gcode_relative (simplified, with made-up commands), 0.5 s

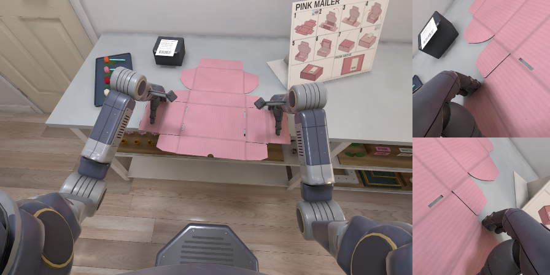R 537 -222 17, -6 -11 -99, 100 4 -7, 96, tips 15 -12 123, 21 106 124, 3 106 125, -13 107 122, -28 104 102. L 561 210 17, -5 12 -99, -99 15 7, 96, tips 15 12 123, 22 -106 124, 4 -105 125, -13 -107 122, -28 -104 102. Base. Camera 102 3 564, 53 3 -85, 5 -100 0

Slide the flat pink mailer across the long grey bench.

T1 G91 G1 X-0.7 Y0.8 Z2.2
T1 M100 (thumb) 0.1 3.9 1.0
T1 M100 (index) -0.2 -8.6 1.5
T1 M100 (middle) 0.7 -2.3 -0.2
T1 M100 (ring) 0.0 -4.0 0.0
T1 M100 (little) 0.0 -3.0 2.0
T2 G91 G1 X0.2 Y0.3 Z1.6 A0.0 B0.0 C0.0 S95.1
T2 M100 (thumb) 0.0 -3.8 0.9
T2 M100 (index) -0.1 4.2 0.5
T2 M100 (middle) 0.1 3.6 -0.6
T2 M100 (ring) 0.0 4.0 0.0
T2 M100 (little) 0.0 3.0 2.0
